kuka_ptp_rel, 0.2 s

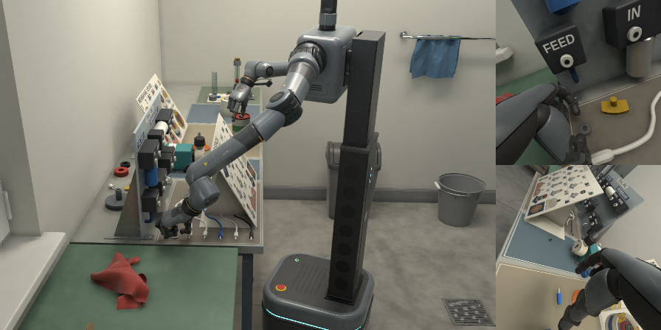R joints 18 56 -43 131 57 -55 -22, 442 -75 158, 17 2 -98, 18 98 5, 52, tips 17 -1 125, 28 93 125, 6 44 75, -13 40 66. L joints -18 76 -13 59 137 -30 -37, 327 710 19, 11 -26 -96, -89 -46 2, 18, tips 17 -22 108, 26 -70 109, 6 -44 75, -13 -40 67. Torso joints 753. Base. Camera -447 2035 949, 34 -85 -41, -93 -37 1

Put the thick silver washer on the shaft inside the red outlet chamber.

R: PTP_REL {A1 1.04, A2 -9.88, A3 -6.08, A4 0.10, A5 -16.06, A6 -6.20, A7 16.28}
R: GRIP(44.5)
R: SET_index({index_x -0.8, index_y -7.6, index_z -8.8})
L: PTP_REL {A1 -0.07, A2 -0.01, A3 0.08, A4 0.00, A5 0.05, A6 -0.02, A7 -0.07}
L: GRIP(18.8)
